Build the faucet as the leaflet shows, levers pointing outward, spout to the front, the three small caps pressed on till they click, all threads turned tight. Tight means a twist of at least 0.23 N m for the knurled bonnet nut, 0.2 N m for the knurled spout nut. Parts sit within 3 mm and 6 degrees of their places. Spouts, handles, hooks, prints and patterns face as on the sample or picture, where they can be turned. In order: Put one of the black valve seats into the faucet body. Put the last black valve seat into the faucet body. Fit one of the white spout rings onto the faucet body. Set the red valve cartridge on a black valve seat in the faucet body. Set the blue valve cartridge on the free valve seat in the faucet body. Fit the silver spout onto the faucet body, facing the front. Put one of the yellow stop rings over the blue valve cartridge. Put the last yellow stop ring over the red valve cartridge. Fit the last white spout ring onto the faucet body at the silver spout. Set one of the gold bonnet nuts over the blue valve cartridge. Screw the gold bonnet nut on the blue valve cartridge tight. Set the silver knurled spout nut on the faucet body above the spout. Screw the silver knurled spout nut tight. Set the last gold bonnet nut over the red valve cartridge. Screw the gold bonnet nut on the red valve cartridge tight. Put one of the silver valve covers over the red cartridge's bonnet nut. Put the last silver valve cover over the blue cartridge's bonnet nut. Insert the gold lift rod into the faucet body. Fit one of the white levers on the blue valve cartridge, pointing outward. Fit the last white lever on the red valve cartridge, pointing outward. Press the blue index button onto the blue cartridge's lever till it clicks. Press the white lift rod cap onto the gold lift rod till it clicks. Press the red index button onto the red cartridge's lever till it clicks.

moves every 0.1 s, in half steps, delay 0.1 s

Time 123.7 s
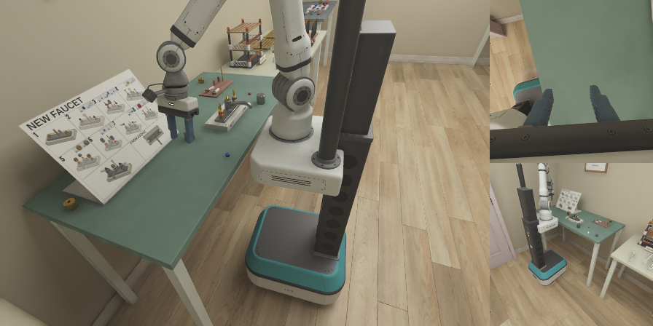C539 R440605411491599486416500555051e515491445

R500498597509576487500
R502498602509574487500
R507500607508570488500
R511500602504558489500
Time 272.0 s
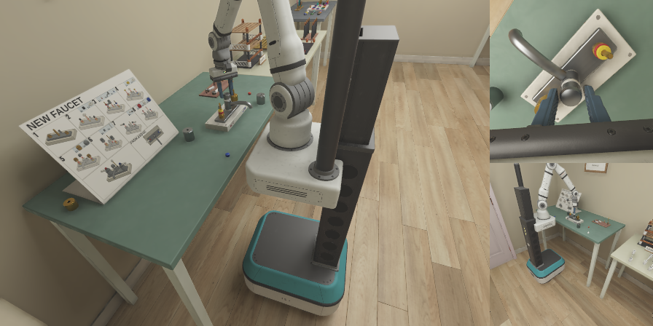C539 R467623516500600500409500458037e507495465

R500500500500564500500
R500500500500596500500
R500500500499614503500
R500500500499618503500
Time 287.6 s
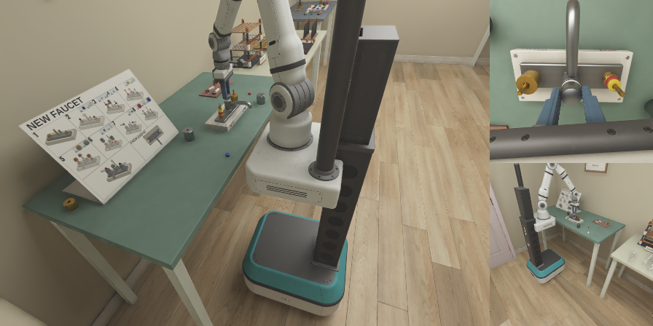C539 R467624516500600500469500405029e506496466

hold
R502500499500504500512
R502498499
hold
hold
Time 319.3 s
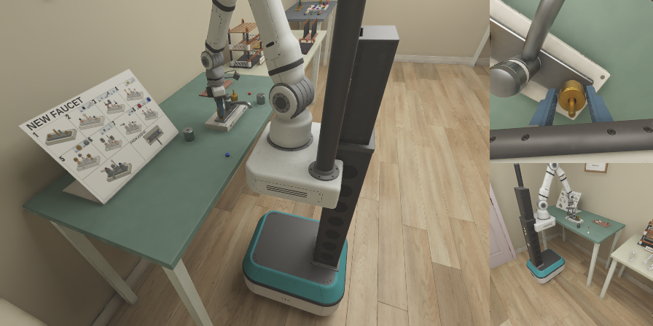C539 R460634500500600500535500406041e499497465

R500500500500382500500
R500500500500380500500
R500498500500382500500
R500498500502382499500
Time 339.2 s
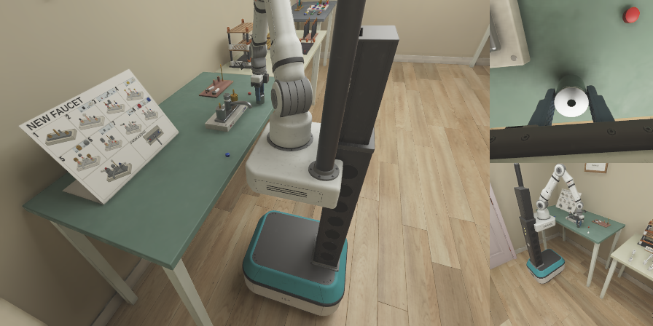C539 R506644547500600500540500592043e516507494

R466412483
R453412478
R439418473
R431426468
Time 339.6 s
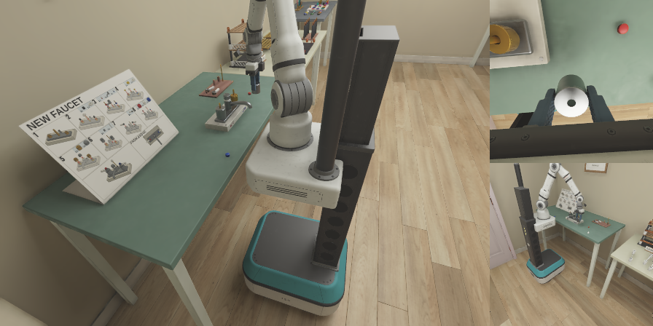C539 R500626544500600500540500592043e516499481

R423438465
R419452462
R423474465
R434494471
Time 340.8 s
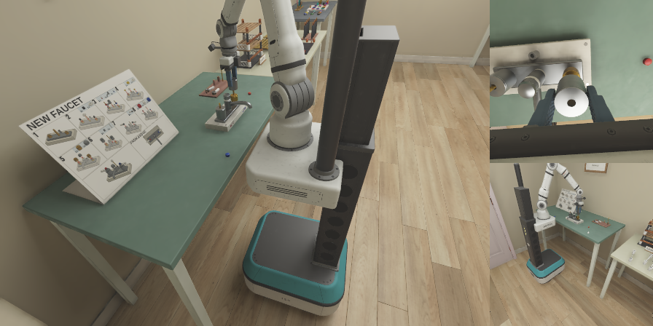C539 R475617533500600500540500592043e510496470

R500530500
R502524499
R500522500
R500524500
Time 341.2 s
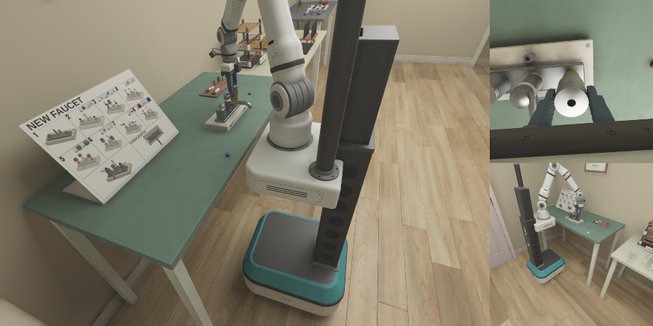C539 R474623533500600500540500592043e507498474

R500530500
R500538500
R500542500
R500534500
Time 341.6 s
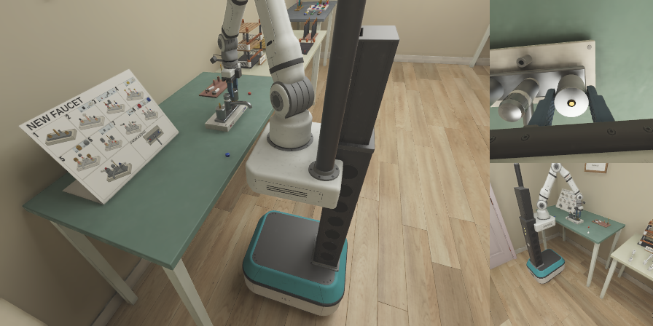C539 R474630533500600500540500592043e505500478

R500522500
R500510500
hold
hold
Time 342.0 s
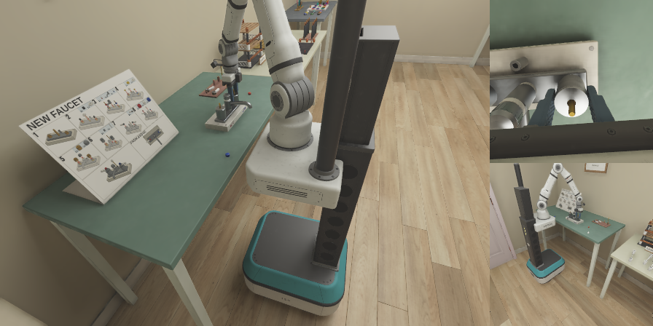C539 R474634533500600500540500592043e503502481

R500502500500500500511
R500500500
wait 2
R500498500
hold
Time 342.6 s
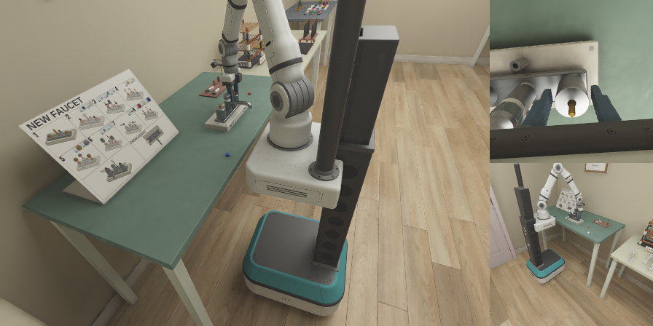C539 R474634533500600500540500592054e503502481

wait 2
R500482500
R500462500
R502438504
R499426512
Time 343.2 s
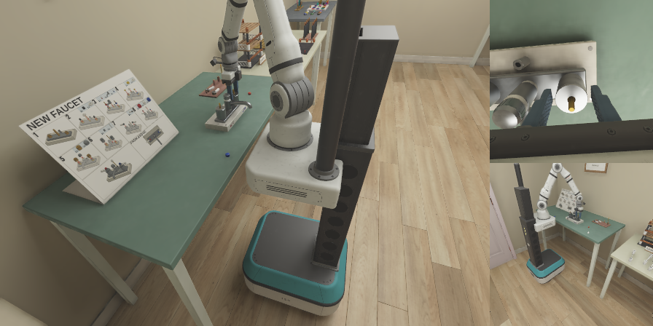C539 R474631533500600500540500592054e505501479

R491428544501500502500
R484438575502500505496
R479454599503500507500
R477464609504500509489
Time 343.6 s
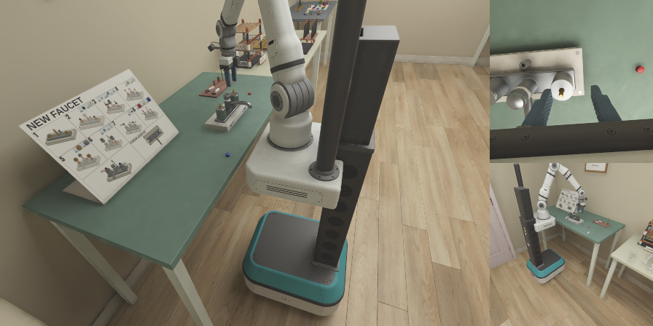C539 R473616541498600501540500592054e508499476

R474474613505500511500
R473480615505500511493
R473484615505500511500
R473488615506500513493
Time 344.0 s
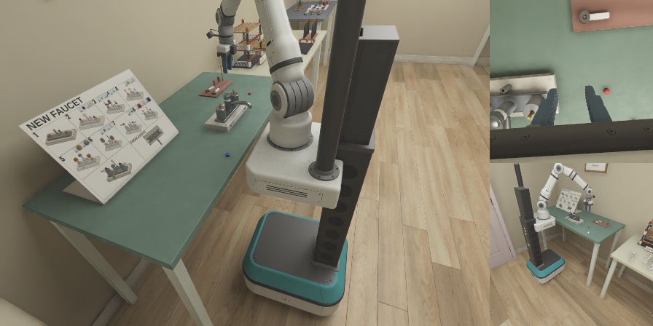C539 R467611564491600504540500592036e505505487

R473492615506500513500
R474496617508500512500
R474500617508500512500
R473504615506500513500
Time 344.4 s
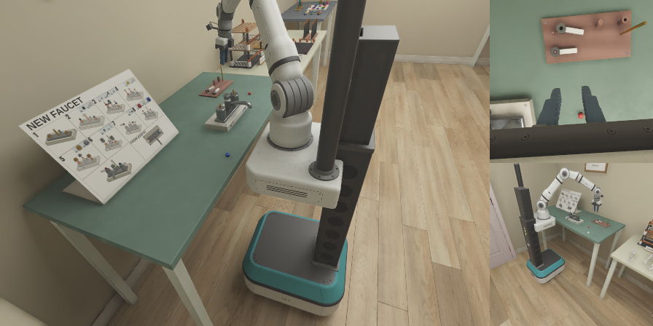C539 R462609588483598507539500592029e503516502

R475510614505500511500
R475516614504502509500
R477526605505502506500
R479534591505500506500
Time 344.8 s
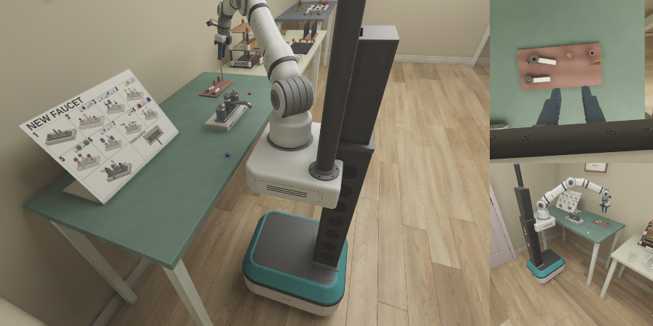C539 R457611611476597510540501592029e500535519

R485536559
R492532530
R498516510
hold
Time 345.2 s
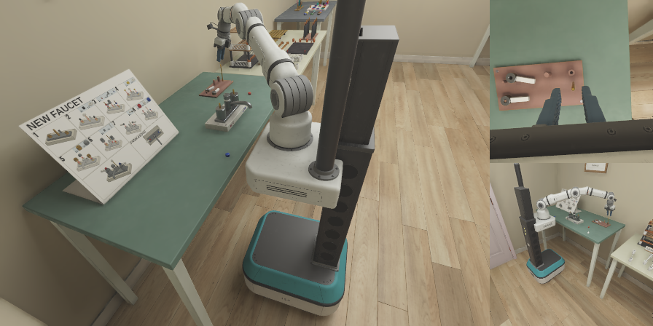C539 R454618624473596511539500592029e498555529

hold
R500500500
R500502500500500500490
R500512500
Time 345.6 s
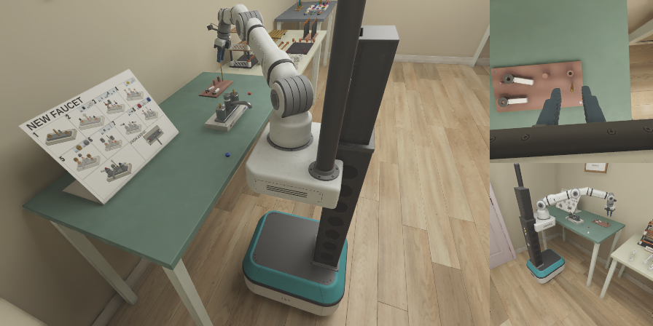C539 R454619625473596512540500592029e498555529

R502522499
R502534499
R501538502
R500544500
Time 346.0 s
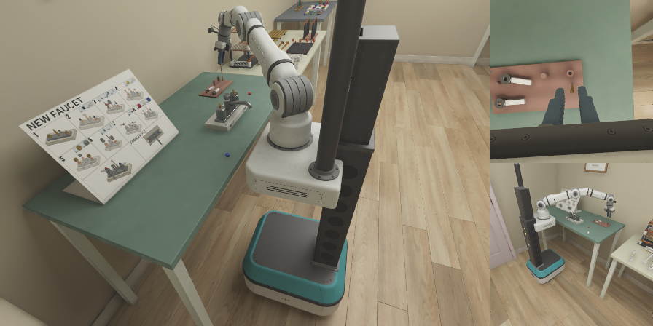C539 R454623625473596512540500592019e498556529

R500542500
R500534500
R500526500500500500481
R500514500
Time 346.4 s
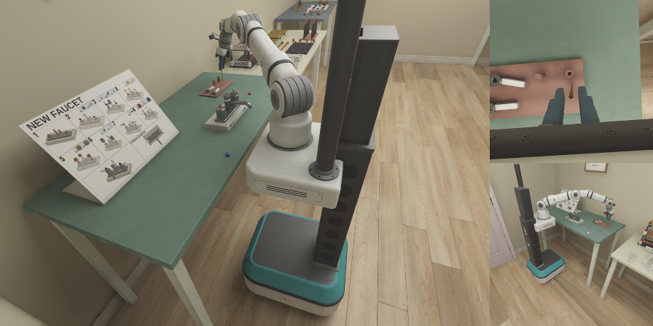C539 R454630625473596512540500592019e497559530

R500506500
hold
hold
hold
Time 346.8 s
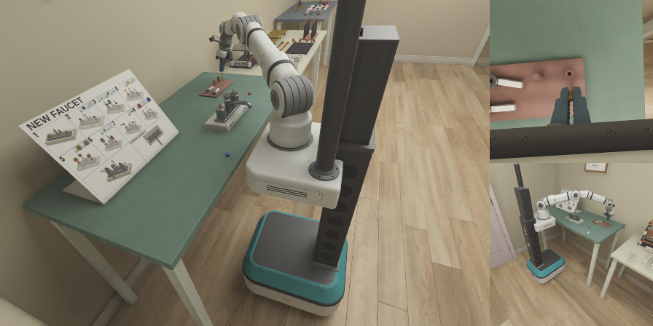C539 R454633625473596512540500592004e497559530

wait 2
R500482500
R500462500
R500440496
R502432484
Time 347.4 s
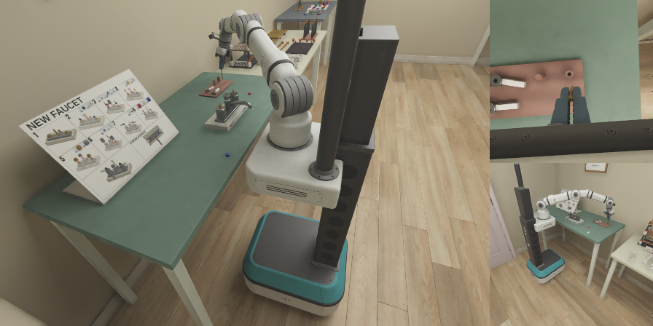C539 R454628625473596512540500592004e497558530

R502432455
R502436422
R504448397
R504460388
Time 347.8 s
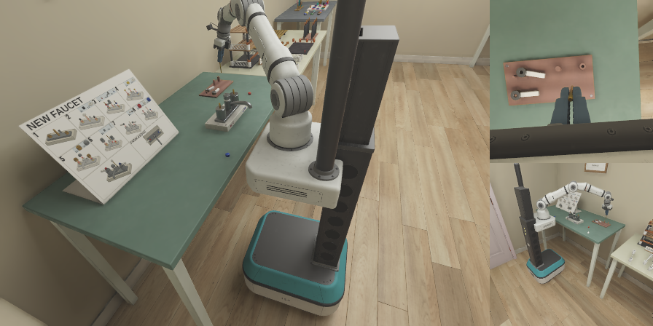C539 R454615614473595512540499592004e499541522

R505474386
R505480384497500499500
R504484382
R505488384
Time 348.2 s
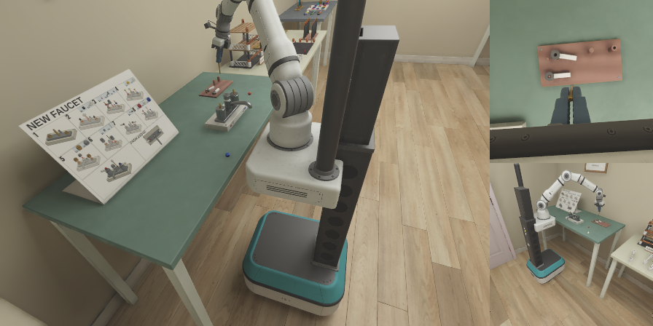C539 R455610594473595512540499592004e502518505

R505492384
R504494382
R504496382
R505500384
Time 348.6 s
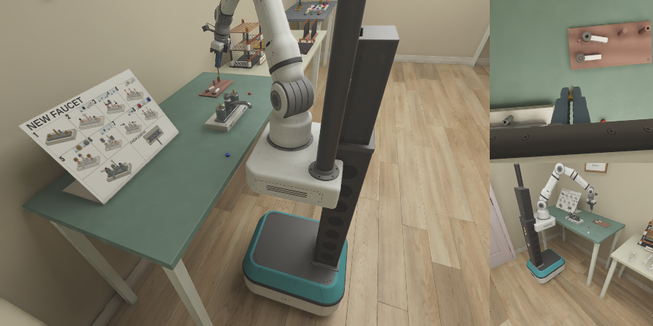C539 R456608570473596512540500592004e505505488

R505504384
R505508384
R503512385
R504518386
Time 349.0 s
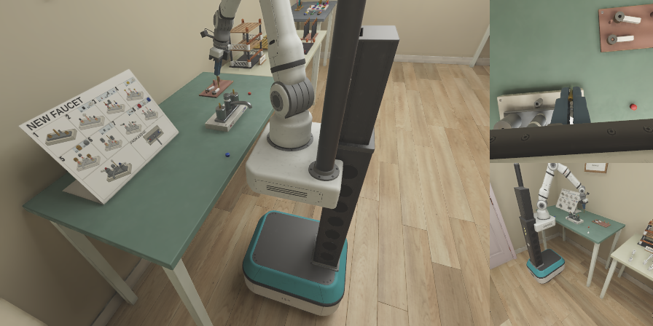C539 R456608546473596512540500592004e509497472

R504528397
R502536413
R500538443
R500534471
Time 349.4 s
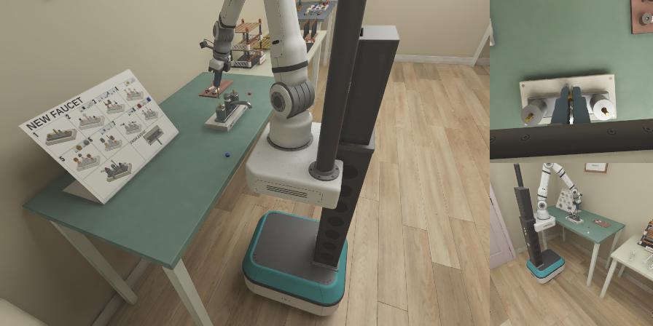C539 R457613524474596512540499592004e512493461

R500520491
R500508500
hold
hold
R498502501
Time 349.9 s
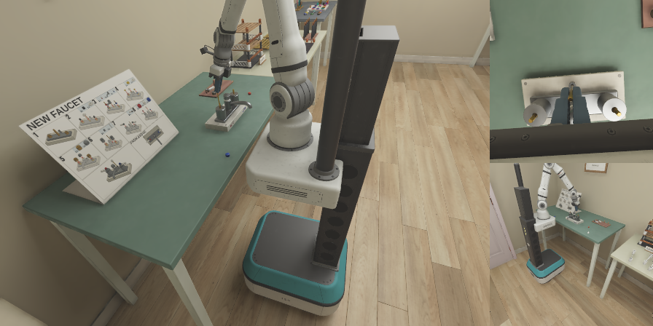C539 R457618521474596512540500592004e511494462

R498506501499500498500
R498512501
R498518501
R498528501
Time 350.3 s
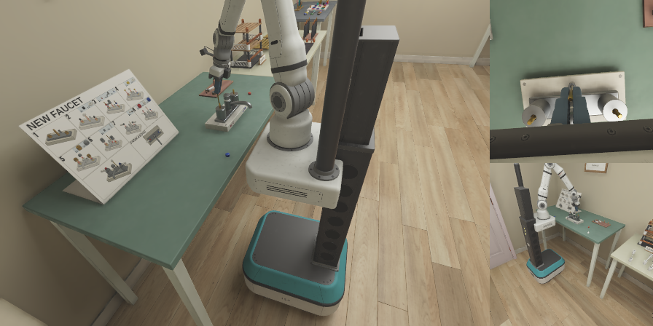C539 R457620521474596511540500592004e510494463

R500536500
R500534500
R500524500
R498512501
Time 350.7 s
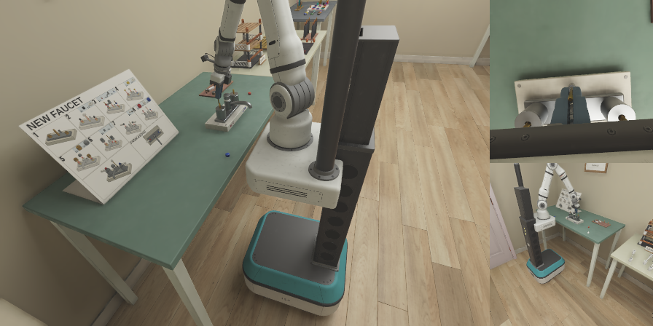C539 R457626521475596511540500592004e507496467

hold
hold
R498500501500500500518
R498498501
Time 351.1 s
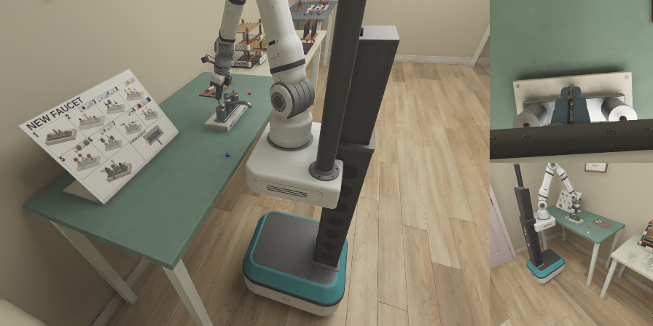C539 R457627521475596511540500592004e506496468

hold
hold
hold
hold
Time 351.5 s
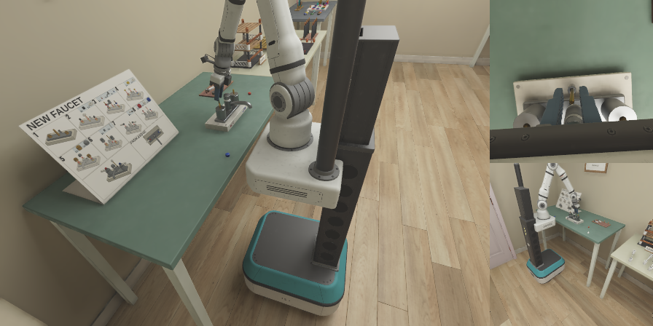C539 R457627521475596511540500592022e506496468

hold
hold
hold
hold
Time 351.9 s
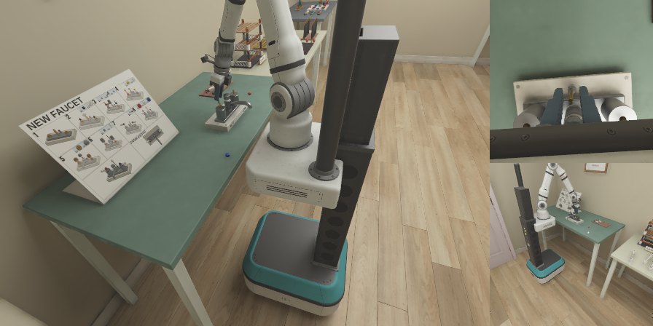C539 R457627521475596511540500592022e506496468

hold
hold
hold
R502482499
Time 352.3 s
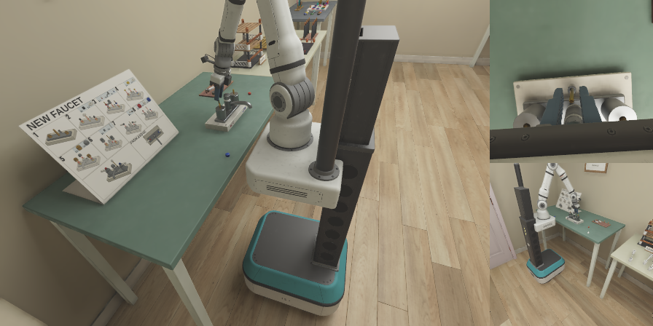C539 R457627521475596511540500592022e506496468

R500462500
R499434503500496500500
R498418510499488498500
R494416536498472495500
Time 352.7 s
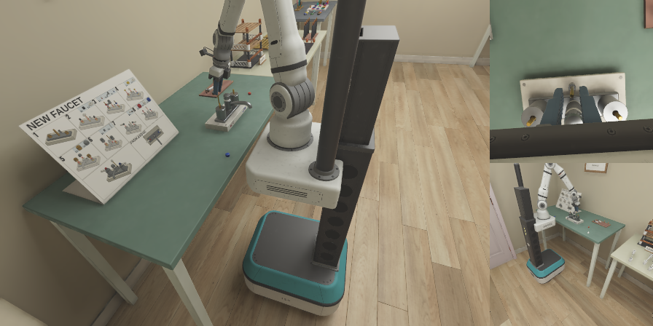C539 R457617521474596511538500592022e509494463

R487430563499458492507
R480460588498444490500
R477488600499436487514
R479514604501430487500
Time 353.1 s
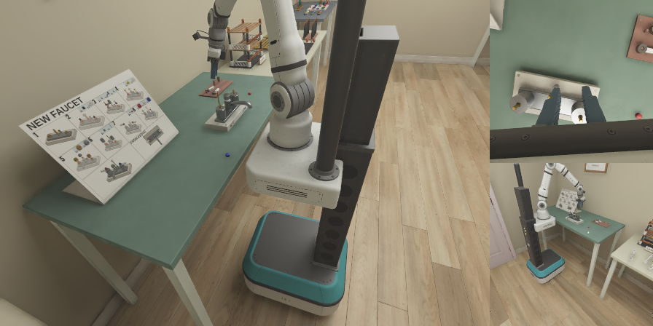C539 R454605535478598501506500600034e510495466

R478528602502428486507
R478540598505426487500
R479546595508424488503
R481556594508426490500
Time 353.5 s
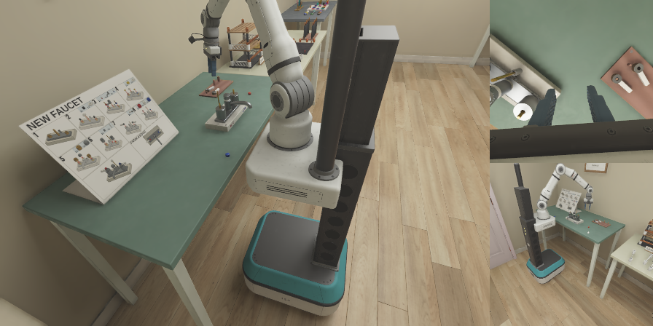C539 R449612556489599494456501590046e499506486

R482562592508428490500
R483572584509434491500
R483578578511442495500
R487582563509454496500
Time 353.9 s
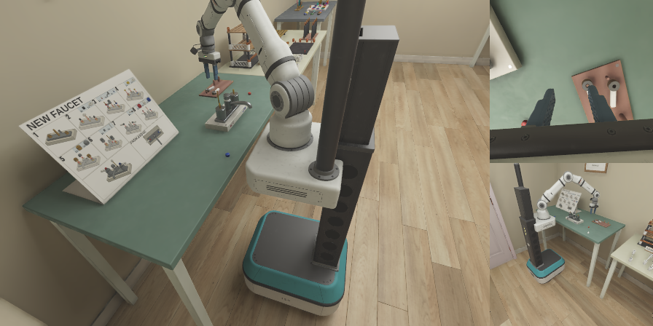C539 R446623572497600495422501562046e490522502

R490580546508466499500
R494564527506482499500
R499542512
R499520503
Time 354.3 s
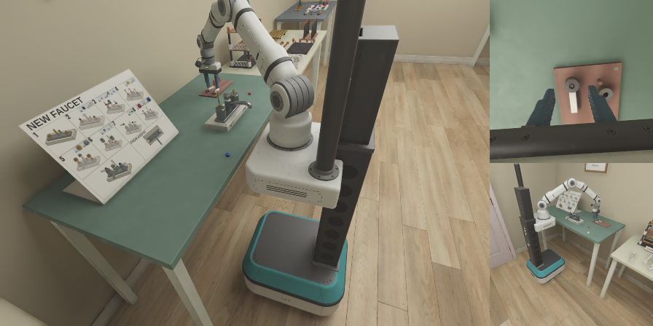C539 R444640582500600500408500540046e485534511

hold
R499500498500500500500
hold
R500502500500500500491
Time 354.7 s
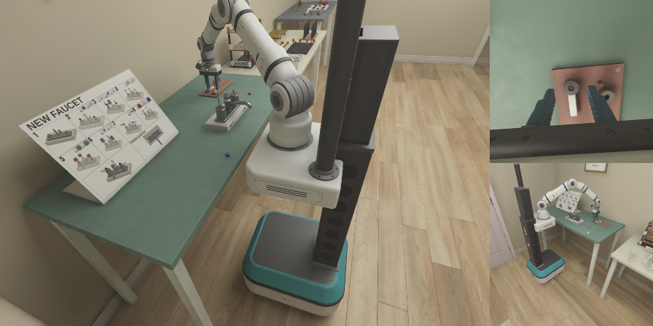C539 R444642582500600500408500540046e484536512

R500514500
R500526500
R502530499
R500524500500500500477
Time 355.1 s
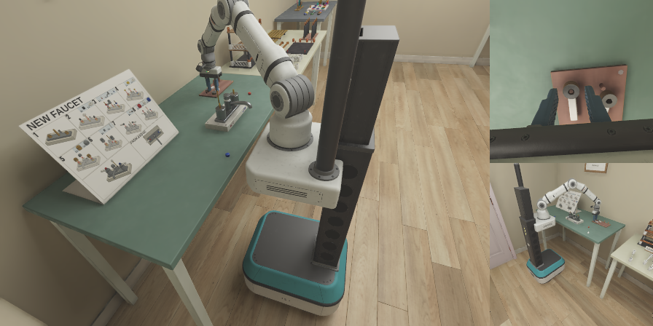C539 R444645582500600500408500540037e484537513

R500516500
hold
hold
hold
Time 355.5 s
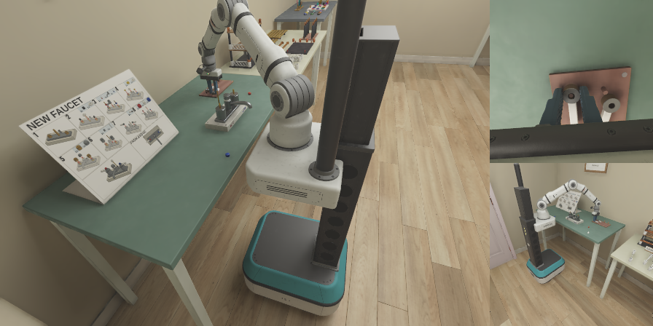C539 R444648582500600500408500540023e483538514

R500488500
R501470497
R507440490
R512422479
R523412463
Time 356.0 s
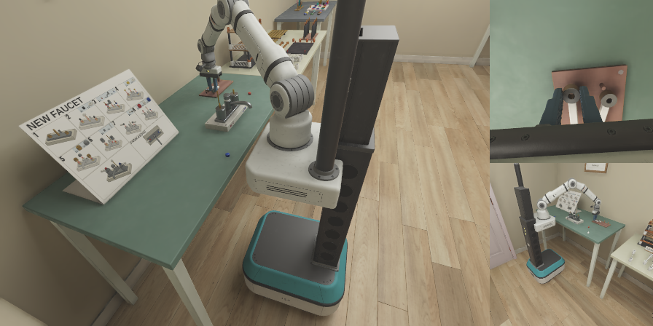C539 R444644582500600500408500540023e485535512

R533416448
R541424435
R546434427
R550444420
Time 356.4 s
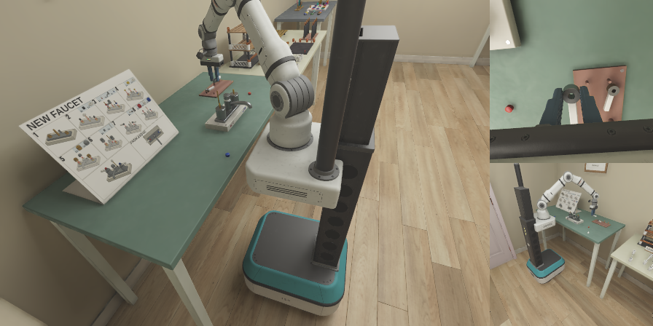C539 R449627574500600500408500540023e491520501

R552450417
R555460414
R554468412
R555480409
